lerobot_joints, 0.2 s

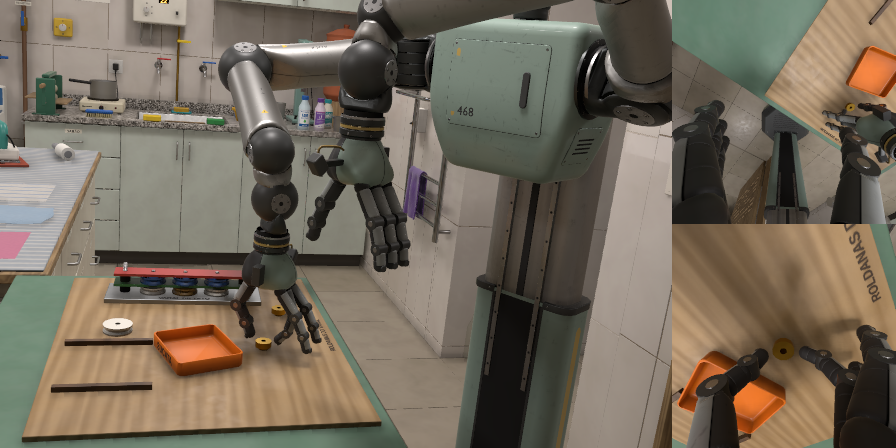R joints 84 32 -111 98 -68 -9 39, 493 -159 40, 0 0 -100, -46 89 -1, 35, tips 0 -27 145, 23 85 141, 0 25 146, -23 84 142. L joints 118 15 -118 95 -68 25 -102, 542 64 263, 0 0 -100, 0 -100 0, 126, tips 0 76 145, 23 -74 147, 0 -74 147, -23 -74 147. Torso joints 870. Base. Camera 1247 709 527, -70 -67 -24, -71 70 9
{"right_j1.pos": 84.4, "right_j2.pos": 31.6, "right_j3.pos": -110.5, "right_j4.pos": 98.5, "right_j5.pos": -67.5, "right_j6.pos": -8.6, "right_j7.pos": 38.8, "right_grip.pos": 28, "right_thumb_x.pos": 0.0, "right_thumb_y.pos": -27.3, "right_thumb_z.pos": 144.5, "right_index_x.pos": 23.0, "right_index_y.pos": 85.2, "right_index_z.pos": 141.2, "right_middle_x.pos": 0.0, "right_middle_y.pos": 25.3, "right_middle_z.pos": 146.5, "right_ring_x.pos": -23.0, "right_ring_y.pos": 84.2, "right_ring_z.pos": 141.9, "left_j1.pos": 117.7, "left_j2.pos": 14.7, "left_j3.pos": -117.6, "left_j4.pos": 94.8, "left_j5.pos": -67.9, "left_j6.pos": 24.8, "left_j7.pos": -101.5, "left_grip.pos": 100, "left_thumb_x.pos": 0.0, "left_thumb_y.pos": 75.7, "left_thumb_z.pos": 144.9, "left_index_x.pos": 23.0, "left_index_y.pos": -74.1, "left_index_z.pos": 146.5, "left_middle_x.pos": 0.0, "left_middle_y.pos": -74.1, "left_middle_z.pos": 146.5, "left_ring_x.pos": -23.0, "left_ring_y.pos": -74.1, "left_ring_z.pos": 146.5, "t1.pos": 869.6, "forward.pos": 0.0, "left.pos": 0.0, "turn_left.pos": 0.0}

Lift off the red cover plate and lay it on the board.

{"right_j1.pos": 84.6, "right_j2.pos": 31.6, "right_j3.pos": -110.5, "right_j4.pos": 98.5, "right_j5.pos": -67.8, "right_j6.pos": -8.4, "right_j7.pos": 38.9, "right_grip.pos": 30, "right_thumb_x.pos": 0.0, "right_thumb_y.pos": -29.0, "right_thumb_z.pos": 144.4, "right_index_x.pos": 23.0, "right_index_y.pos": 99.4, "right_index_z.pos": 131.6, "right_middle_x.pos": 0.0, "right_middle_y.pos": 26.8, "right_middle_z.pos": 146.4, "right_ring_x.pos": -23.0, "right_ring_y.pos": 97.0, "right_ring_z.pos": 133.9, "left_j1.pos": 117.7, "left_j2.pos": 14.7, "left_j3.pos": -117.6, "left_j4.pos": 94.8, "left_j5.pos": -67.9, "left_j6.pos": 24.8, "left_j7.pos": -101.6, "left_grip.pos": 100, "left_thumb_x.pos": 0.0, "left_thumb_y.pos": 75.8, "left_thumb_z.pos": 144.9, "left_index_x.pos": 23.0, "left_index_y.pos": -74.1, "left_index_z.pos": 146.5, "left_middle_x.pos": 0.0, "left_middle_y.pos": -74.1, "left_middle_z.pos": 146.5, "left_ring_x.pos": -23.0, "left_ring_y.pos": -74.1, "left_ring_z.pos": 146.5, "t1.pos": 869.5, "forward.pos": 0.0, "left.pos": 0.0, "turn_left.pos": 0.0}
